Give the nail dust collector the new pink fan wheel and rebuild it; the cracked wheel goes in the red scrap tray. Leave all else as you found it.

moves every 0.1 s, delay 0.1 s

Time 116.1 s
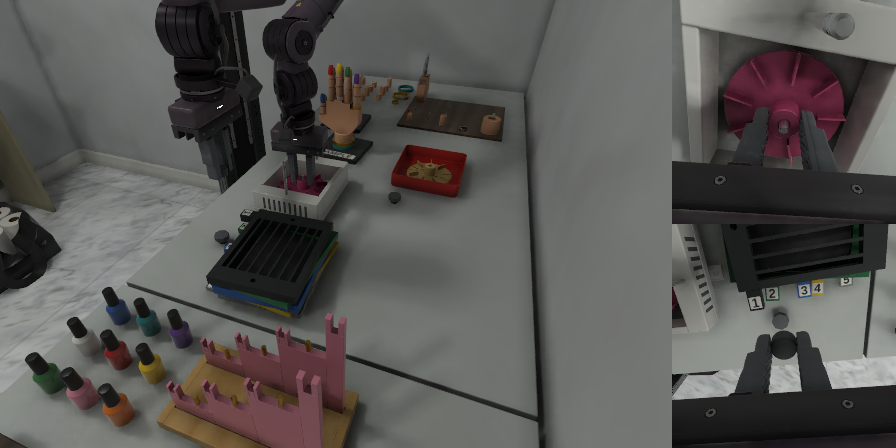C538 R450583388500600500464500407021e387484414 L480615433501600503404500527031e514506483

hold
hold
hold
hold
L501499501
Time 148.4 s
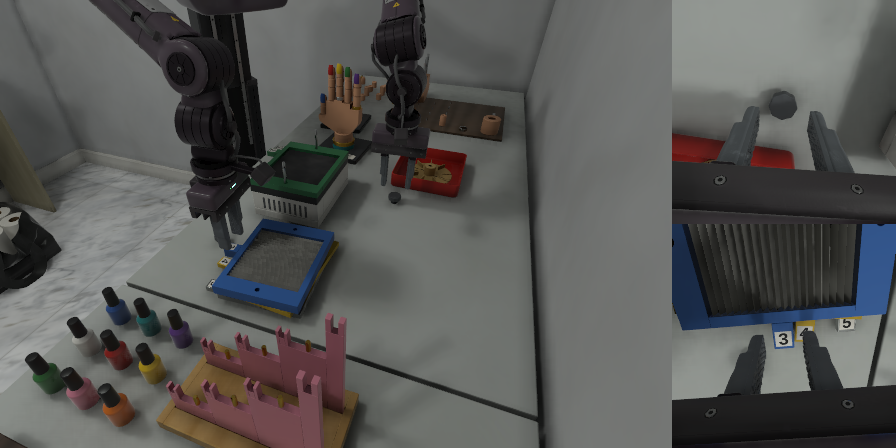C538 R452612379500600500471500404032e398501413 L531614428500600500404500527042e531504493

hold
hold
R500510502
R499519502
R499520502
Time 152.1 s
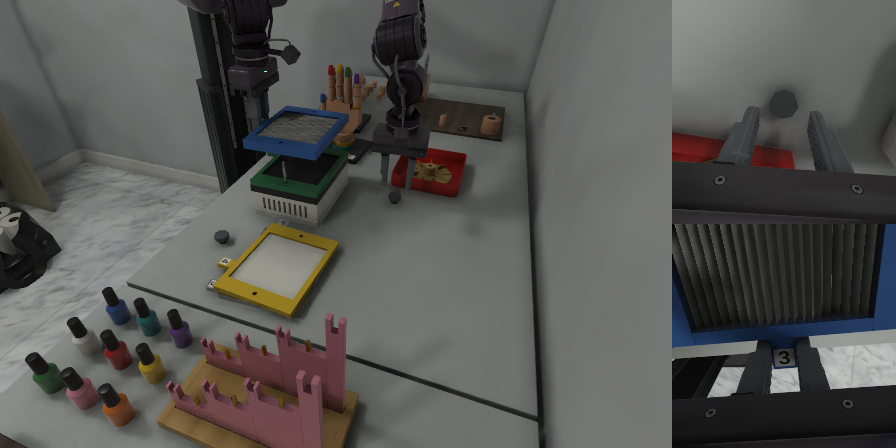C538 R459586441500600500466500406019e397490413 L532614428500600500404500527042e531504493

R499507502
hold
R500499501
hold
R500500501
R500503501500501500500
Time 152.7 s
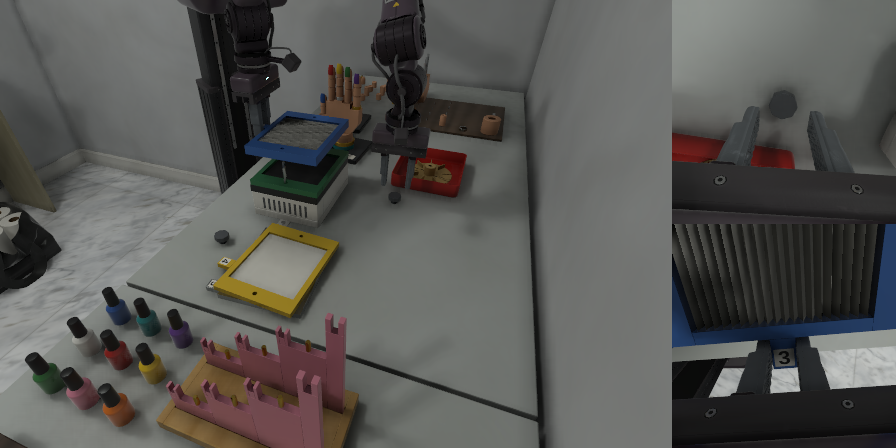C538 R459589441500600500465500406019e398491413 L531614428500600500404500527042e531504493

R500507501
R500509501
R500510501
R499511501
R499510501
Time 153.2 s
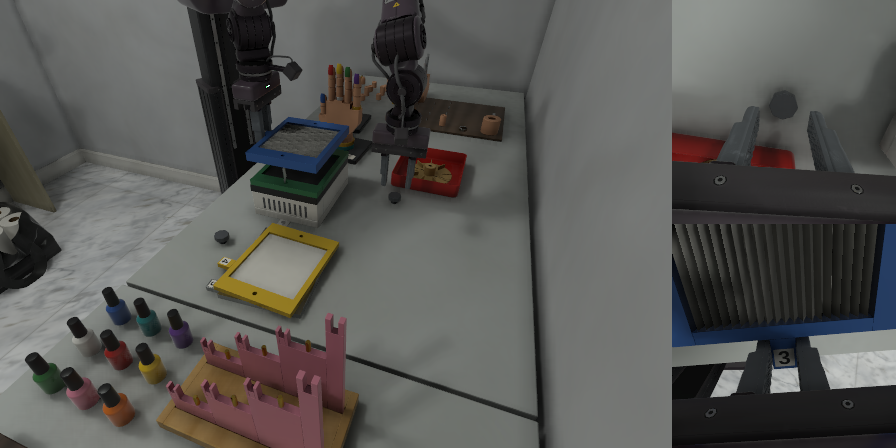C538 R459594441500600500465500406019e399494413 L532614428500600500404500527042e531504493

R500505501
R500501501
hold
hold
R500507501
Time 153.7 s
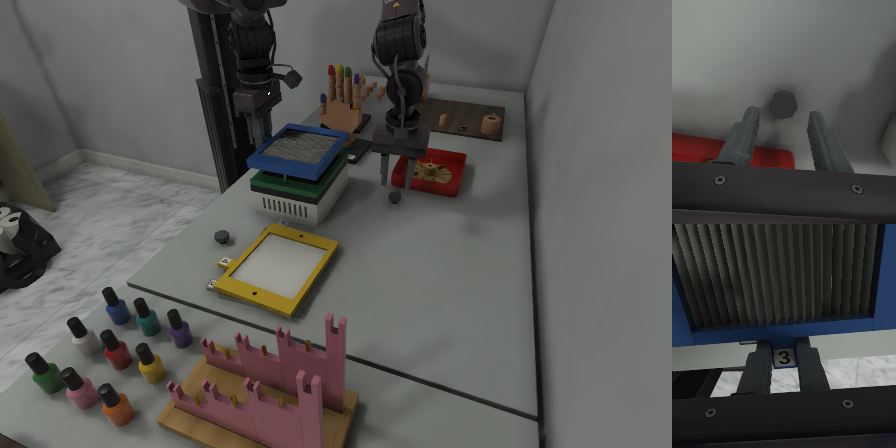C538 R459596441500600500465500406019e399495413 L532614428500600500404500527042e531504493

R500515501
R499517501
R500513501500500500513e506505501
R500507501
hold
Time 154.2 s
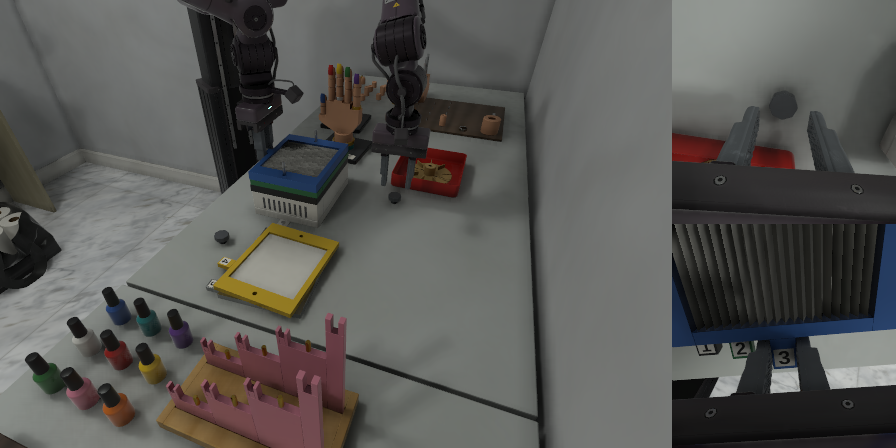C538 R459604441500600500465500406019e401498413 L531614428500600500404500527042e531504493

hold
hold
hold
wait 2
R499488501
R499477501
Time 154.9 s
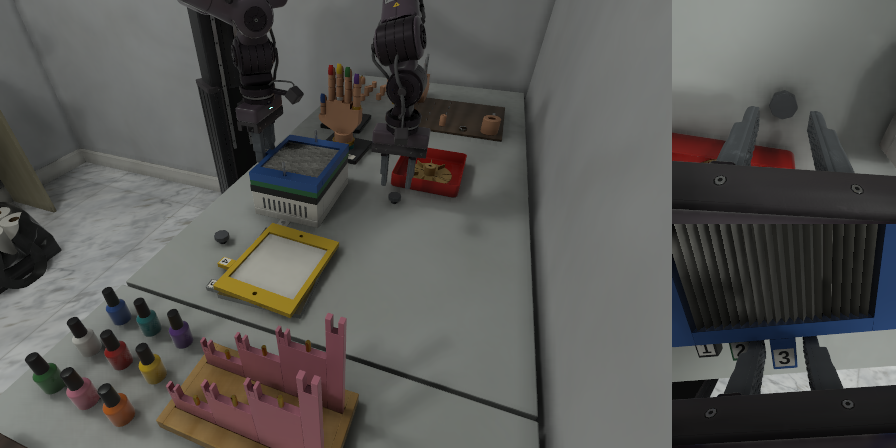C538 R459603441500600500465500406032e401498413 L532614428500600500404500527042e531504493

R499476497
R498481491
R497489482500501500500
R496496471
R494499460500501500500e484495499
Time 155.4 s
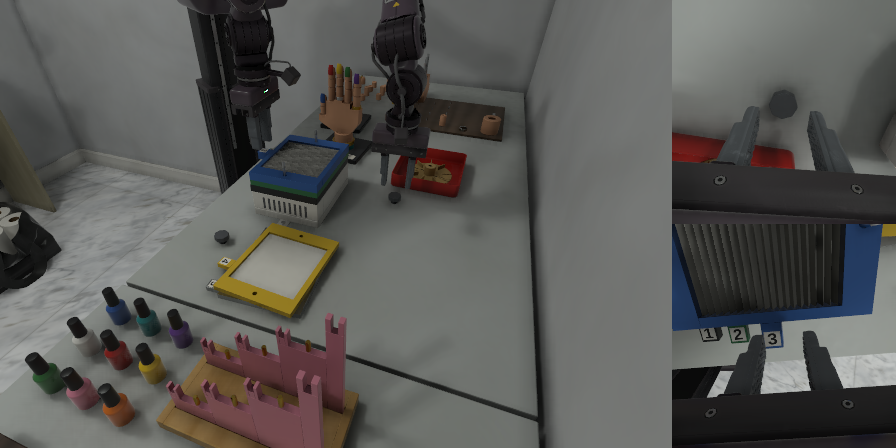C538 R458594435500600500464500407032e394493413 L532614428500600500404500527042e531504493

R492500451e486494500
R491500448499501500500
R492499448499502500500
R492498448
R492499449500501500500
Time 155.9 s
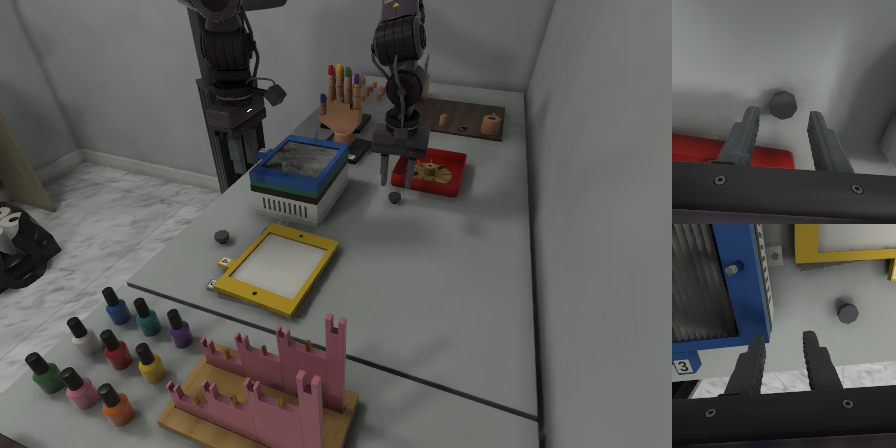C538 R454594407500600500462500408032e388491413 L531614428500600500404500527042e531504493

R492500449500501500500
R492501449499501500500e514501500
R493510453499502500500e518504499
R494521460
R496534476
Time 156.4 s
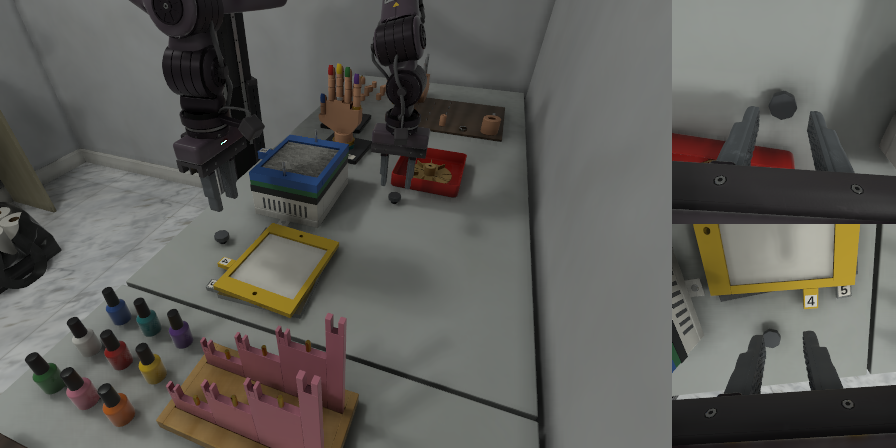C538 R450597379500600500459500409032e393494413 L531614428500600500404500527042e531504493

R498542490
R499539499
R500529502
R500515503
hold
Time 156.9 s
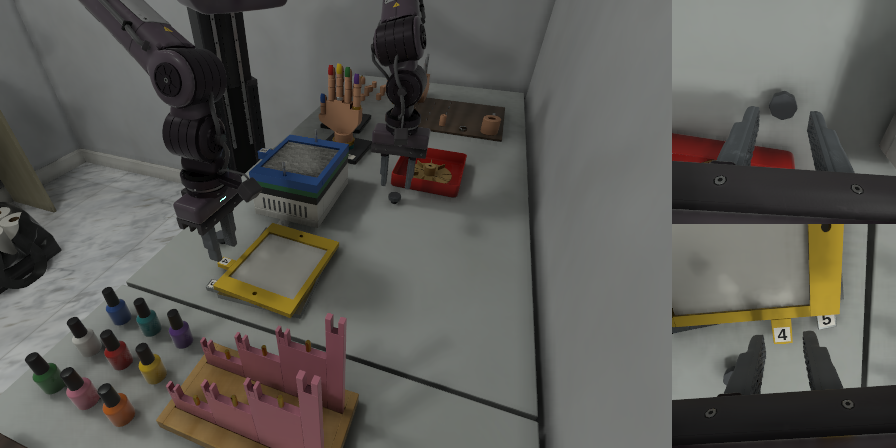C538 R449616374500600500459500409032e400505413 L531614428500600500404500527042e531504493

hold
hold
R501507502
R501515502
R500515503
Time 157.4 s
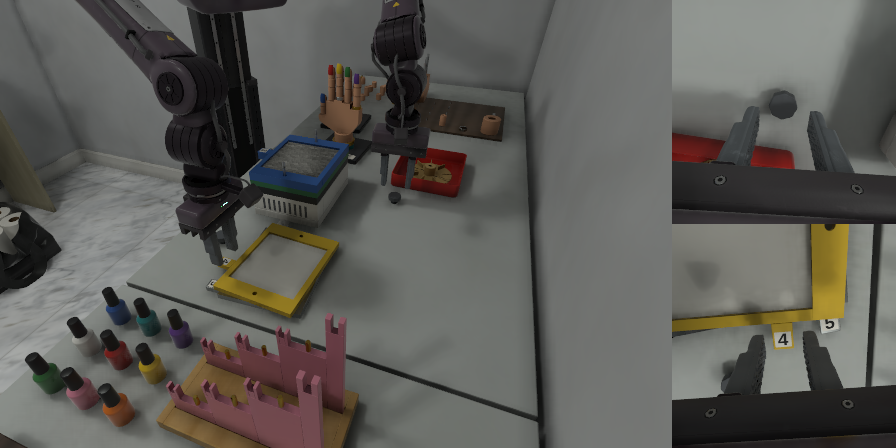C538 R450619374500600500459500409032e401507414 L531614428500600500404500527042e531504493

R499510502
R499505502
hold
hold
R500498501500500500468
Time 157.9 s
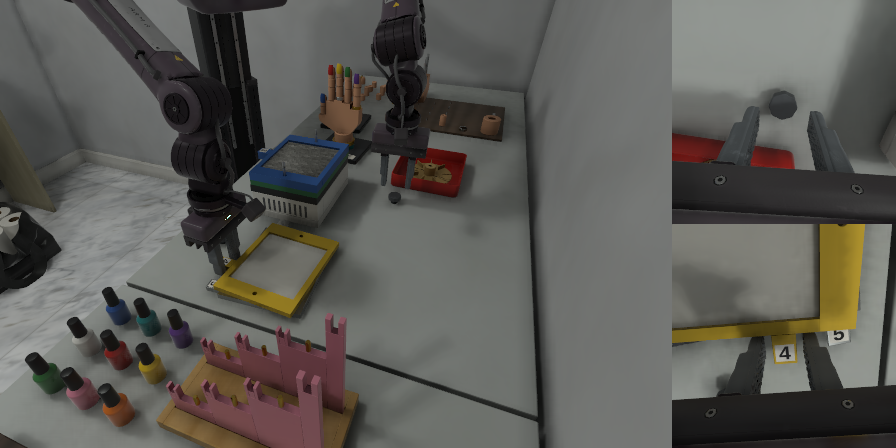C538 R449623375500600500459500409032e402509414 L531614428500600500404500527042e531504493

hold
hold
hold
hold
hold
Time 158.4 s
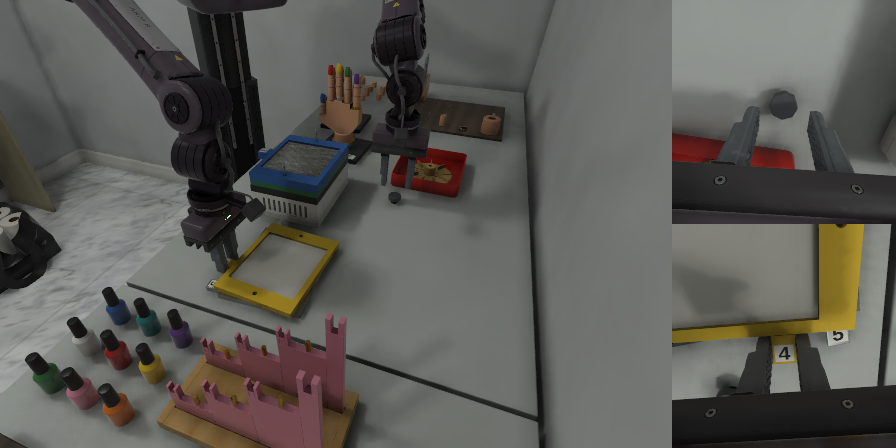C538 R450623374500600500459500409019e402509415 L531614428500600500404500527042e531504493

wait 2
R500485502
R500470502e496481496
R500456501
R499448502
R500445503
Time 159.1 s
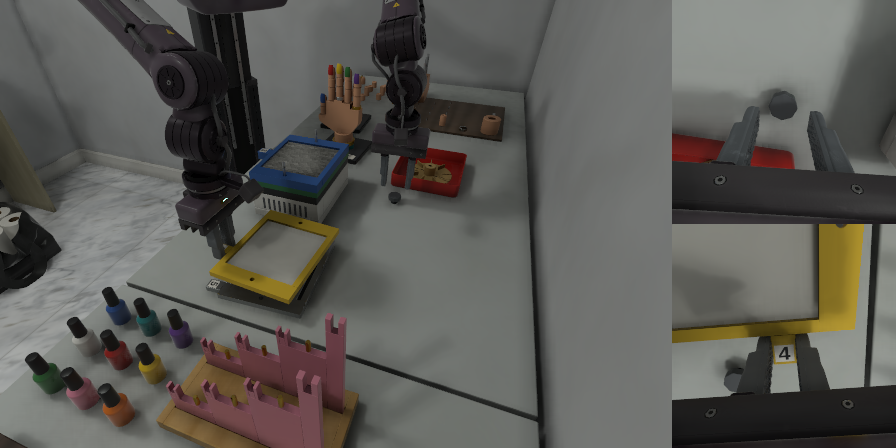C538 R450609374500600500459500409019e396498413 L531614428500600500404500527042e531504493

R500447506
R502454519e489476501
R504465535500499500500e487479502
R505481547
R505493553500498500500
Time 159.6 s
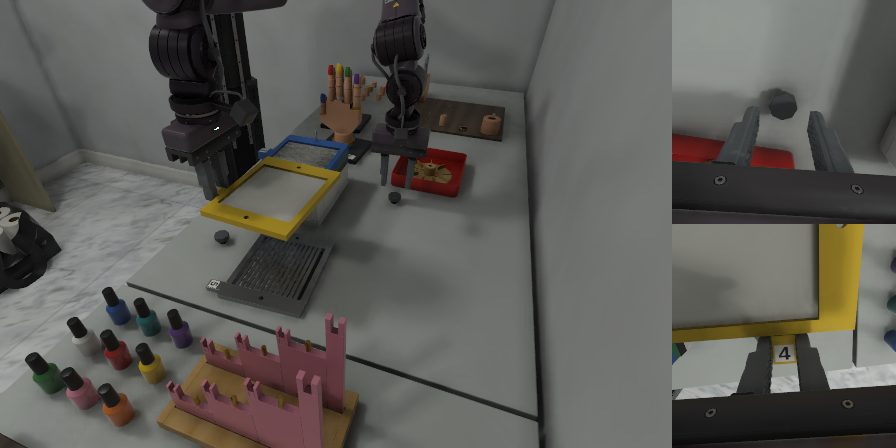C538 R451585385501600499460499408019e386486413 L531614428500600500404500527042e531504493

R506498554
R507499555501498500500
R507500555
R506500554500499500500e509501499
R505500551500498500500e512500499
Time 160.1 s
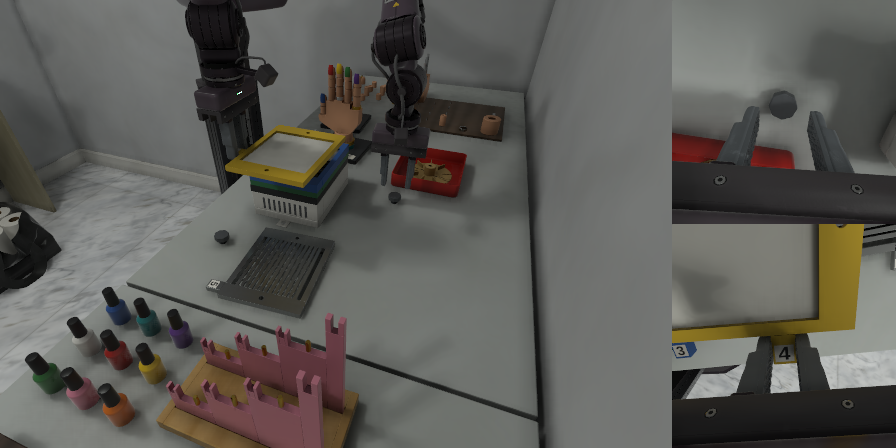C538 R454585414500600499463500407019e386487413 L531614428500600500404500527042e531504493

R505499546e514500499
R504500533501499500500
R503503519
R501508510
R500511504
